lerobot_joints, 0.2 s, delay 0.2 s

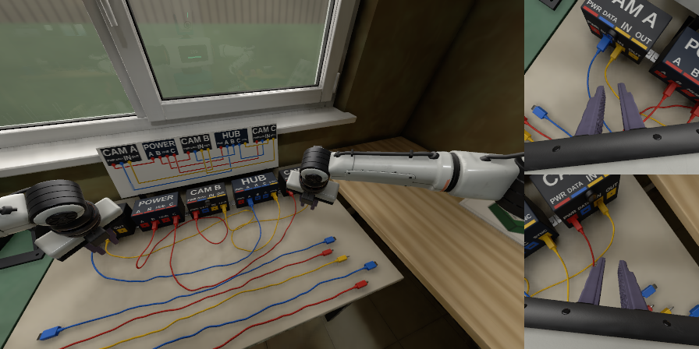R joints 91 24 -105 94 66 -77 96, 556 -116 98, 37 -13 -92, -35 -94 0, 23. L joints 68 87 -83 127 58 -86 111, 359 460 97, 16 35 -92, 92 -40 0, 23. Torso joints 290. Base. Camera 154 7 563, 76 7 -65, 9 -100 0
{"right_j1.pos": 91.0, "right_j2.pos": 23.7, "right_j3.pos": -104.5, "right_j4.pos": 93.5, "right_j5.pos": 66.5, "right_j6.pos": -76.7, "right_j7.pos": 95.7, "right_grip.pos": 18, "left_j1.pos": 67.8, "left_j2.pos": 86.7, "left_j3.pos": -83.0, "left_j4.pos": 127.3, "left_j5.pos": 58.0, "left_j6.pos": -86.2, "left_j7.pos": 110.7, "left_grip.pos": 18, "t1.pos": 289.9, "forward.pos": 0.0, "left.pos": 0.0, "turn_left.pos": 0.0}

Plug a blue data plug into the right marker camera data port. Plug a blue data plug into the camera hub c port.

{"right_j1.pos": 90.3, "right_j2.pos": 23.9, "right_j3.pos": -104.1, "right_j4.pos": 98.4, "right_j5.pos": 67.1, "right_j6.pos": -85.8, "right_j7.pos": 115.8, "right_grip.pos": 18, "left_j1.pos": 65.7, "left_j2.pos": 95.3, "left_j3.pos": -83.8, "left_j4.pos": 131.0, "left_j5.pos": 60.0, "left_j6.pos": -87.4, "left_j7.pos": 123.8, "left_grip.pos": 18, "t1.pos": 288.9, "forward.pos": 0.0, "left.pos": 0.0, "turn_left.pos": 0.0}
